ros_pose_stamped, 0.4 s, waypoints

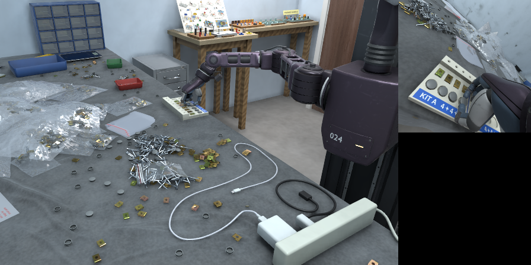R 120 -630 12, 0 0 -100, 92 -39 0, 6, tips 15 25 91, 15 50 91, 6 37 58, -8 35 51, -18 34 47. Base. Camera 899 302 512, -59 -67 -45, -75 66 1
pose: {position: {x: 0.1200, y: -0.6305, z: 0.0115}, orientation: {x: -0.835, y: -0.551, z: 0.002, w: 0.002}}
gripper: {position: 0.0063}
thumb: {thumb_x: 0.0147, thumb_y: 0.0248, thumb_z: 0.0908}
index: {index_x: 0.0150, index_y: 0.0504, index_z: 0.0914}
middle: {middle_x: 0.0057, middle_y: 0.0369, middle_z: 0.0577}
ring: {ring_x: -0.0083, ring_y: 0.0346, ring_z: 0.0514}
little: {little_x: -0.0181, little_y: 0.0337, little_z: 0.0466}
base: {forward: 0.0000, left: 0.0000, turn_left: 0.000}

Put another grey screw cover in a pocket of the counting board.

pose: {position: {x: 0.1202, y: -0.6304, z: 0.0109}, orientation: {x: -0.835, y: -0.551, z: 0.001, w: 0.002}}
gripper: {position: 0.0053}
thumb: {thumb_x: 0.0137, thumb_y: 0.0248, thumb_z: 0.0908}
index: {index_x: 0.0150, index_y: 0.0494, index_z: 0.0914}
middle: {middle_x: 0.0057, middle_y: 0.0370, middle_z: 0.0578}
little: {little_x: -0.0173, little_y: 0.0335, little_z: 0.0458}
base: {forward: 0.0001, left: 0.0000, turn_left: 0.000}
